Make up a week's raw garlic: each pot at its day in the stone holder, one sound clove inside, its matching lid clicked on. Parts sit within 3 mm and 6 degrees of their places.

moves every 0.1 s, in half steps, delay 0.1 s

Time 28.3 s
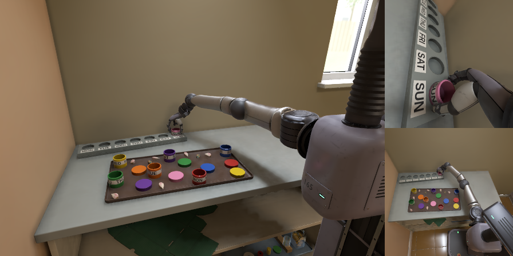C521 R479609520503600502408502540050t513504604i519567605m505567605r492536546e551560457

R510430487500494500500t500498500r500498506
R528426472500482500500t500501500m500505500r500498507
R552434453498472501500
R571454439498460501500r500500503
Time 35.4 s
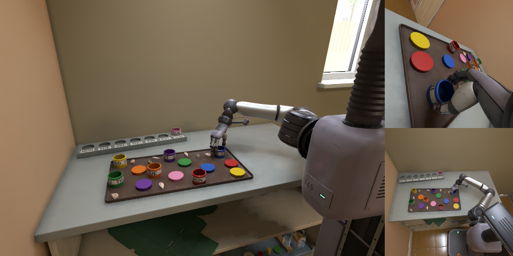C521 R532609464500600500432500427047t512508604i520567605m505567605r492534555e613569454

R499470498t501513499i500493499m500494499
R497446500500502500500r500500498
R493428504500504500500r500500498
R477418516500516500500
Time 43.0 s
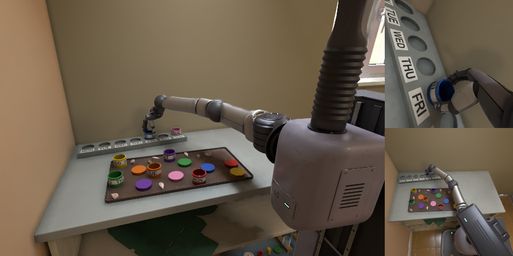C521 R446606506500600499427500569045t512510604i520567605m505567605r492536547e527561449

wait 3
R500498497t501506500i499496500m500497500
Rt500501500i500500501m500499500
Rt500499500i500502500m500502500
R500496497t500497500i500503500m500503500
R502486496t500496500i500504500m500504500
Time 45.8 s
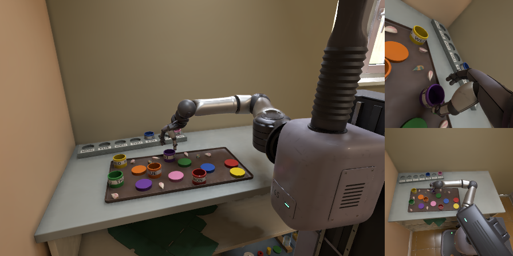C521 R476600456500600500427500569060t513502604i520575605m505575605r492533555e568556455

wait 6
R497500500
hold
hold
hold
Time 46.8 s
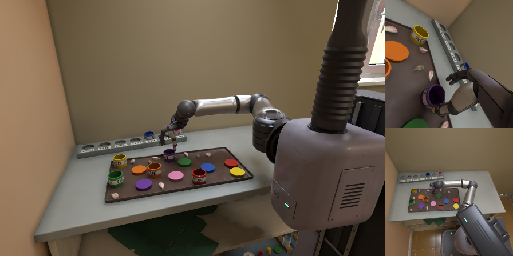C521 R476601456500600499427501569060t513502604i520575605m505575605r492533555e568556455

hold
R500516497
R500534497503500500500
R502544499
R499542498
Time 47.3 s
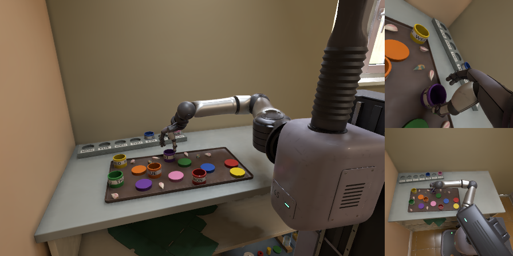C521 R476603456500600500427501569060t513502604i520575605m505575605r492533555e568556455

R500528500
R500516497
hold
R500500497
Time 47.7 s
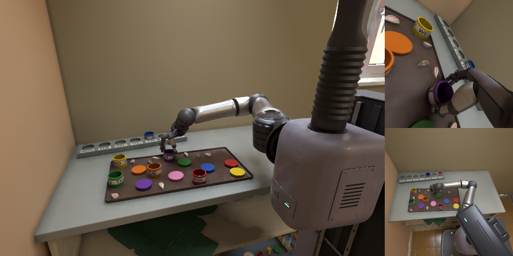C521 R476609456500600501427500569060t513502604i520575605m505575605r492533555e567556455

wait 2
Rt500505500i500495500m500495500
R499500498
Rt500505500i500495500m500495500
Rt500505500i500495500m500495500
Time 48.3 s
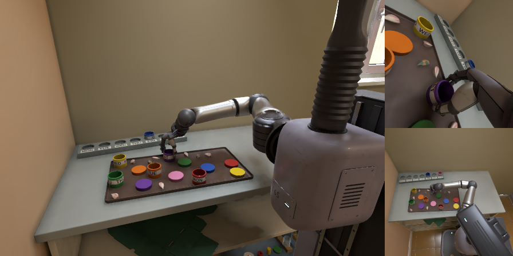C521 R476609456500600501427500569053t513506604i520571605m505571605r492533555e567556455

Rt500505500i500495500m500495500
Ri500495500m500495500
Rt500501500i499500500m500499500
Rt500505500i499498500m500498500
Rt501510499i499496500m500497499r500500498
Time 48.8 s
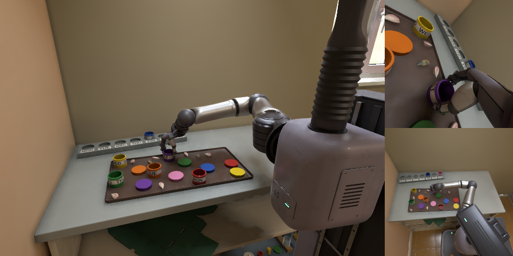C521 R476609456500600501427500569048t513508605i520568605m505567606r492533555e567556455

R500498497t501513499i500494500m500495499
R500486497r500500497
R500470500t500512499i500493499m500494499
R498444501500498500500r500500498
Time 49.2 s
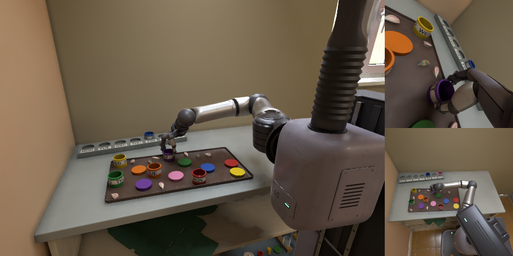C521 R476608456500600500427500569045t513510604i520568606m505567605r492533553e567556455

R496426511500496500500r500500498
R490420539500490500500r500500498
R481426572500484500500
R475448606500476500500r500500498
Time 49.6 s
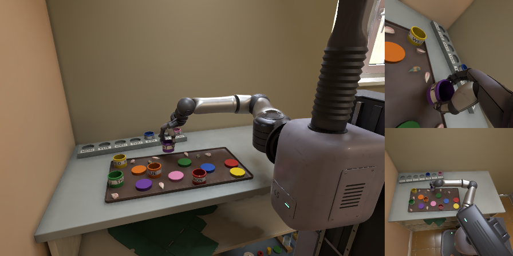C521 R475599458500600500426500567045t512510604i520567605m505567605r492533550e568556455

R471472625500472500500
R467490636500468500500
R466496639501468502500t501513499r500501499
R466498639501468502500
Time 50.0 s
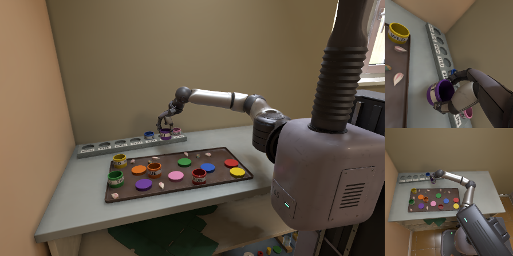C521 R470592480501600499415501553045t512510604i520567605m505567605r492533549e565557456

R468498637503470500500
R470500628503472500500
R473502612503474500500t502512499r500501499
R479508582503480500500
